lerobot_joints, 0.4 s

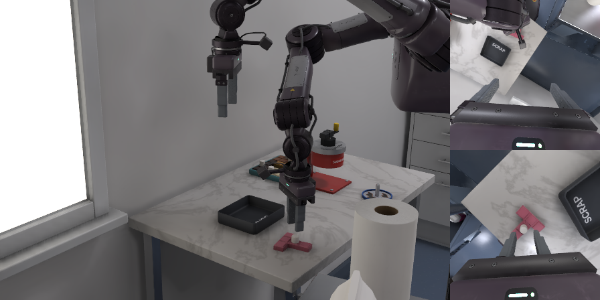R joints 75 -5 -114 82 -66 -12 -32, 352 75 66, 0 -1 -100, 50 -87 1, 36. L joints 126 24 -121 94 -73 32 155, 514 130 378, 0 0 -100, 0 100 0, 110. Torso joints 904. Base. Camera 255 1477 743, 18 -93 -33, -98 -19 0
{"right_j1.pos": 75.4, "right_j2.pos": -4.6, "right_j3.pos": -114.4, "right_j4.pos": 82.4, "right_j5.pos": -65.6, "right_j6.pos": -11.7, "right_j7.pos": -32.4, "right_grip.pos": 32, "left_j1.pos": 126.4, "left_j2.pos": 24.2, "left_j3.pos": -121.5, "left_j4.pos": 93.6, "left_j5.pos": -73.2, "left_j6.pos": 31.6, "left_j7.pos": 154.9, "left_grip.pos": 100, "t1.pos": 903.7, "forward.pos": 0.0, "left.pos": 0.0, "turn_left.pos": 0.0}

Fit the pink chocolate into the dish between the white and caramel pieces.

{"right_j1.pos": 74.8, "right_j2.pos": -5.4, "right_j3.pos": -114.7, "right_j4.pos": 81.3, "right_j5.pos": -65.1, "right_j6.pos": -11.8, "right_j7.pos": -32.8, "right_grip.pos": 32, "left_j1.pos": 126.4, "left_j2.pos": 24.3, "left_j3.pos": -121.5, "left_j4.pos": 93.6, "left_j5.pos": -73.1, "left_j6.pos": 31.6, "left_j7.pos": 154.9, "left_grip.pos": 100, "t1.pos": 903.7, "forward.pos": 0.0, "left.pos": 0.0, "turn_left.pos": 0.0}
